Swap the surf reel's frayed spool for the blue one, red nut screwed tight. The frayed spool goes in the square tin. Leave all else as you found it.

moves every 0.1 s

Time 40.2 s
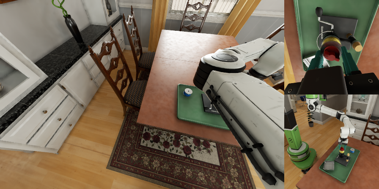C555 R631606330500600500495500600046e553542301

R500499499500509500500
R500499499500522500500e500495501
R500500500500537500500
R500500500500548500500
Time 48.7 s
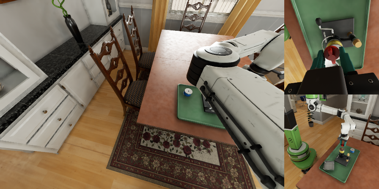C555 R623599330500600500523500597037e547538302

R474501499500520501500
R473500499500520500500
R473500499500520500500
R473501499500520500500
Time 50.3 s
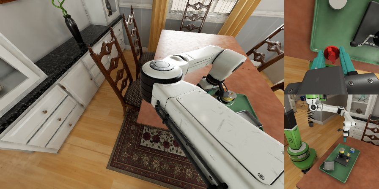C555 R585613328500600500599500517037e512541292

R494543500500520500500e501522495
R497550500500520500500e505524496
R499553499500520500500e508525496
R500551500501519500500e509524496
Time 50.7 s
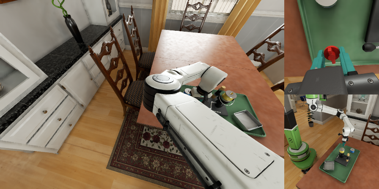C555 R583635328500600499599500488037e514551290

R500543500501515500500e509520497
R500533500500511500500
R500523499500506500500
R500515500
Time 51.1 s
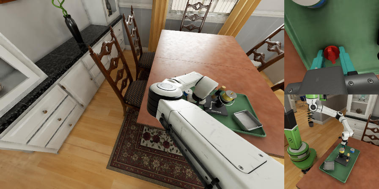C555 R583647328500600499597500475037e517558289

R500508500
R500502500
hold
hold
R500500500
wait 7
R500500500500500500533
hold
hold
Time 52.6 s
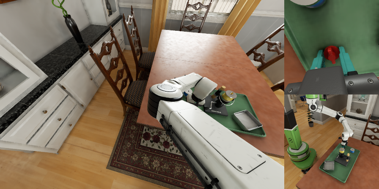C555 R583648328500600500597500474038e518559289

hold
hold
hold
hold
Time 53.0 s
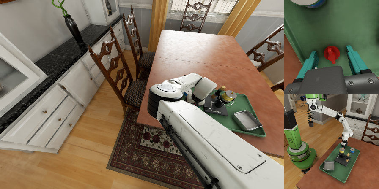C555 R583649328500600500597500475070e518559289

hold
R500496500
R500485500
R500472500
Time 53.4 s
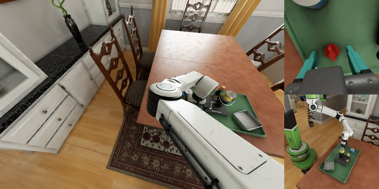C555 R583645329500600500597500474070e517558289

R500460500
R500452499e489473505
R500447500e491469506
R502447500e493470505
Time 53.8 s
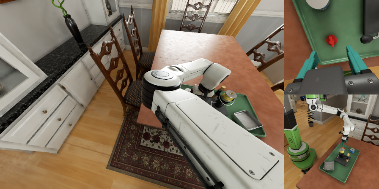C555 R583627329500600500597500475070e513548291

R506448500e498472506
R512450499e505475508
R522454500e514476511
R532461501e522479513
